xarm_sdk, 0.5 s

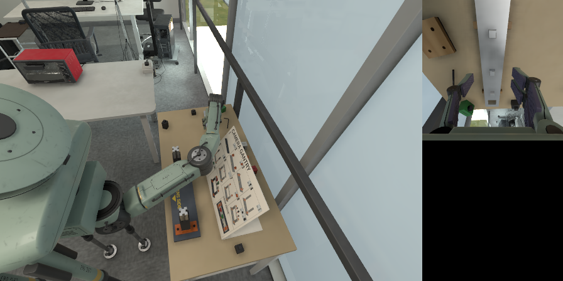R 666 553 74, 0 27 -96, -100 0 0, 76. Base. Camera 506 -305 939, 12 64 -76, 99 -14 4
arm.set_servo_cartesian([665.7, 553.0, 74.3, 179.8, 15.4, -89.9])
arm.set_gripper_position(535)
base.move(0.0, 0.0, 0.0)

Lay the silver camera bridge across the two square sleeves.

arm.set_servo_cartesian([665.4, 556.2, 58.3, 180.1, 15.3, -89.8])
